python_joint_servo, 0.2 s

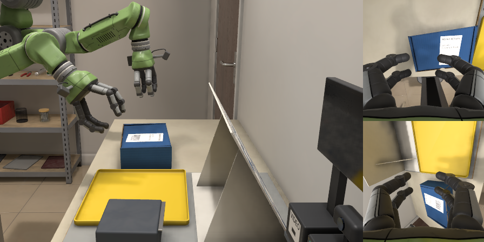R joints -8 -67 66 113 10 -82 -139, 429 -205 184, 69 -12 -71, -70 12 -71, 50, tips 19 -33 146, 18 33 146, -18 33 146, -18 -33 146. L joints -19 -15 92 37 47 -135 153, 514 64 188, 13 1 -99, -9 -100 -2, 51, tips 18 33 132, 18 -34 132, -18 -33 132, -18 33 132. Torso joints 730. Base. Camera 582 -1134 456, 4 96 -29, 100 -3 1
right.servo_j([-0.137, -1.162, 1.146, 1.976, 0.178, -1.433, -2.423])
right.gripper.move(0.050)
right.move_thumb(0.019, -0.033, 0.146)
right.move_index(0.018, 0.033, 0.146)
right.move_middle(-0.018, 0.033, 0.146)
right.move_ring(-0.018, -0.033, 0.146)
left.servo_j([-0.326, -0.268, 1.606, 0.640, 0.823, -2.351, 2.665])
left.gripper.move(0.051)
left.move_thumb(0.018, 0.033, 0.132)
left.move_index(0.018, -0.034, 0.132)
left.move_middle(-0.018, -0.033, 0.132)
left.move_ring(-0.018, 0.033, 0.132)
torso.move(0.730)
base.move(0.000, 0.000, 0.000)

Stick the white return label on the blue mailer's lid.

finish()
